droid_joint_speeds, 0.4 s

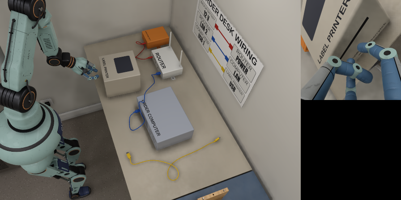R joints -51 28 145 -120 49 -7, 343 207 132, 72 -6 -69, -69 4 -73, 33, tips 0 28 102, 20 11 147, -20 11 146. Torso joints 304. Base. Camera 285 -809 1308, 19 52 -83, 94 -33 1

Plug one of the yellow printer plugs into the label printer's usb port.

[-0.05, 0.64, -0.10, -0.23, 0.64, 0.52, 0.77, 0.000, 0.000, 0.000, 0.000, 0.000, 0.000, 0.000, 0.000, 0.000, 0.000, 0.000, 0.000, 0.000]
